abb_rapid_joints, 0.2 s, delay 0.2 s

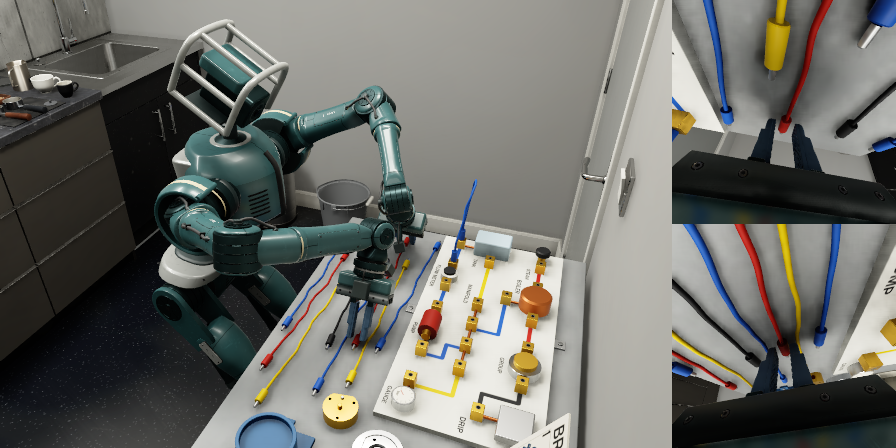R joints 115 38 -118 101 -90 102 -34, 465 -283 23, 0 -52 -85, 100 0 0, 17. L joints 118 1 -124 82 -67 95 -23, 463 87 22, -1 53 -85, -100 -1 1, 24. Torso joints 278. Base. Camera 756 -1089 844, -32 78 -54, 93 37 -2
T_ROB_R: MoveAbsJ [114.6,37.8,-117.7,100.8,-90.2,101.7,-33.5], vmax, fine, tool0;
T_ROB_R: g_MoveTo 17.4;
T_ROB_L: MoveAbsJ [118.3,1.5,-123.7,82.1,-67.2,95.2,-23.5], vmax, fine, tool0;
T_ROB_L: g_MoveTo 24.3;
Set_torso [278.5];
Set_base [0.0,0.0,0.0];

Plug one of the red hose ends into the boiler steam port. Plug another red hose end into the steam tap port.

T_ROB_R: MoveAbsJ [113.8,37.9,-118.0,101.2,-90.8,101.1,-32.9], vmax, fine, tool0;
T_ROB_L: MoveAbsJ [117.5,1.4,-124.0,82.3,-67.7,94.6,-23.0], vmax, fine, tool0;
